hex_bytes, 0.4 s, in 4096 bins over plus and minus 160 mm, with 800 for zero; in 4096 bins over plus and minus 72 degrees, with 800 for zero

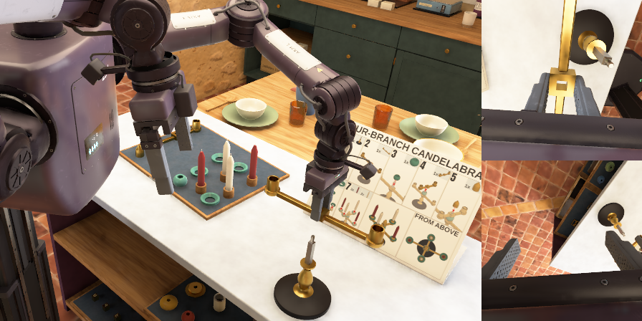R -72 371 590, 19 98 -3, 13 0 99, 110. L 220 655 867, 0 100 0, -63 0 -78, 30. Base. Camera 866, 3 52 85, 100 -6 0

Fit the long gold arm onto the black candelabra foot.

7FE7F480280080080000091689179B7FD7F8839FED800800800
